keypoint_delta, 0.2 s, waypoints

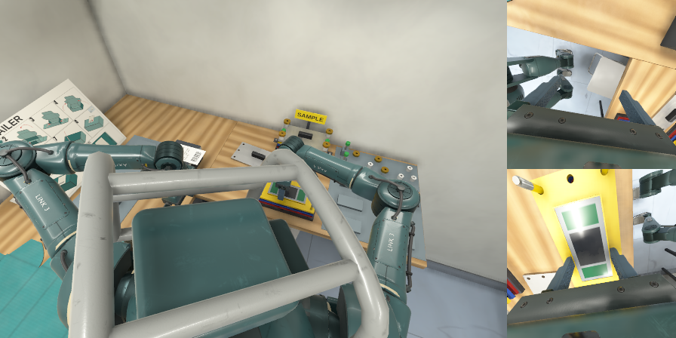R 125 744 517, 0 100 0, -33 0 -95, 66. L -188 657 399, 0 100 0, 32 0 95, 110. Base. Camera 1654, 2 77 63, 100 -2 0

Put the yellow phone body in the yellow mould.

R499501499507499516497501488 L500500500 B500500500
